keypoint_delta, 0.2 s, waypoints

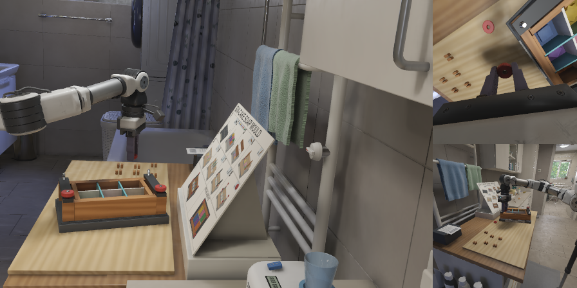R -223 412 1399, 0 100 0, -12 0 -99, 27. Camera 552, 2 25 97, 100 -7 0

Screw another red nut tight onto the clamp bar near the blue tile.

R534494468491500472511500527
